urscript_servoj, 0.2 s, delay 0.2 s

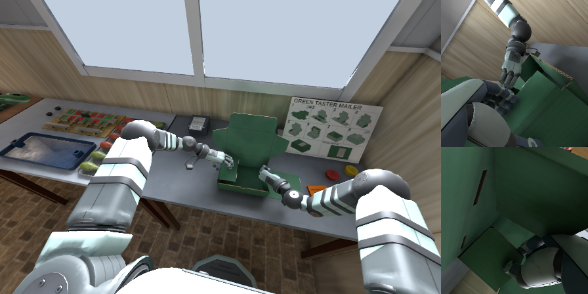R joints 91 18 10 92 -63 35 -161, 577 -114 66, 95 -4 -31, 4 100 0, 0, tips 13 39 102, 14 47 105, 6 38 52, -8 36 47. L joints 98 13 0 66 -65 -24 -67, 524 85 83, 2 -38 -93, -4 93 -38, 57, tips 13 -5 105, 18 -75 105, 3 -75 105, -10 -75 103. Torso joints 765. Base. Camera 130 17 696, 64 13 -76, 21 -98 0
servoj([1.5807, 0.3227, 0.1784, 1.6054, -1.1057, 0.6144, -2.8070]) # right
rq_move(255) # right
set_thumb([0.013, 0.039, 0.102]) # right
set_index([0.014, 0.047, 0.105]) # right
set_middle([0.006, 0.038, 0.052]) # right
set_ring([-0.008, 0.036, 0.047]) # right
servoj([1.7102, 0.2193, 0.0024, 1.1603, -1.1352, -0.4186, -1.1690]) # left
rq_move(74) # left
set_thumb([0.013, -0.005, 0.105]) # left
set_index([0.018, -0.075, 0.105]) # left
set_middle([0.003, -0.075, 0.105]) # left
set_ring([-0.010, -0.075, 0.103]) # left
set_torso([0.765])
set_base([0.000, 0.000, 0.0000])

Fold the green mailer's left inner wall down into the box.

servoj([1.5632, 0.3233, 0.1714, 1.5921, -1.1209, 0.6101, -2.8260]) # right
rq_move(254) # right
set_thumb([0.017, 0.063, 0.088]) # right
set_index([0.020, 0.018, 0.087]) # right
set_middle([0.005, 0.038, 0.052]) # right
set_ring([-0.008, 0.037, 0.047]) # right
servoj([1.8193, 0.0524, -0.0943, 1.2747, -0.9548, -0.3516, -1.1500]) # left
rq_move(104) # left
set_thumb([0.013, -0.008, 0.105]) # left
set_index([0.018, -0.067, 0.105]) # left
set_middle([0.004, -0.070, 0.105]) # left
set_ring([-0.010, -0.068, 0.102]) # left
set_base([0.000, 0.000, -0.0001])
